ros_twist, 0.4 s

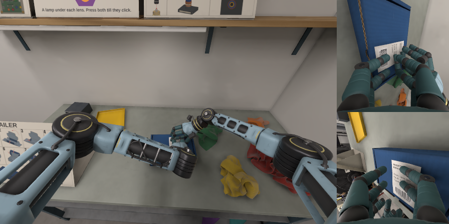R 558 -34 919, -1 71 -70, 2 -70 -71, 26, tips 19 -20 131, 19 22 132, -19 23 131, -19 -20 131. L 485 -42 938, 71 2 -71, 71 2 71, 11, tips 18 13 131, 19 -14 131, -19 -14 131, -19 13 131. Base. Camera 134 1 1466, 76 0 -65, 0 -100 0

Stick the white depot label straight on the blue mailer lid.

right_twist: {linear: {x: 0.000, y: 0.000, z: 0.001}, angular: {x: 0.00, y: 0.00, z: 0.00}}
right_gripper: {position: 0.046}
right_thumb: {thumb_x: 0.000, thumb_y: 0.000, thumb_z: 0.000}
right_index: {index_x: 0.000, index_y: -0.002, index_z: -0.001}
right_middle: {middle_x: 0.000, middle_y: -0.003, middle_z: 0.000}
right_ring: {ring_x: 0.000, ring_y: 0.000, ring_z: 0.000}
left_twist: {linear: {x: 0.041, y: 0.000, z: -0.064}, angular: {x: 0.00, y: 0.00, z: 0.00}}
left_gripper: {position: 0.011}
left_thumb: {thumb_x: 0.000, thumb_y: 0.000, thumb_z: 0.000}
left_index: {index_x: 0.000, index_y: 0.000, index_z: 0.000}
left_middle: {middle_x: 0.000, middle_y: 0.000, middle_z: 0.000}
left_ring: {ring_x: 0.000, ring_y: 0.000, ring_z: 0.000}
cmd_vel: {linear: {x: 0.000, y: 0.000}, angular: {z: 0.000}}
